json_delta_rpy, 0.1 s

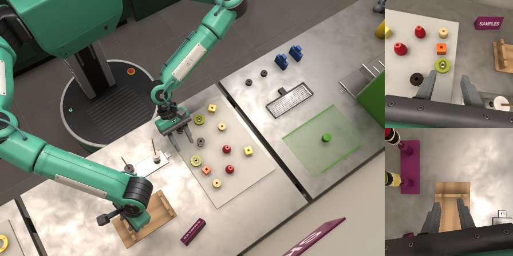R 755 -266 912, 2 -34 -94, -100 -8 1, 30. L 652 37 876, 70 -7 -71, -10 -99 -1, 45. Base. Camera 956 -197 1936, -29 26 -92, 63 78 2

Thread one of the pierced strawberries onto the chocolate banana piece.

{"left": {"position": {"x": 18.6, "y": 15.7, "z": -1.5}}}
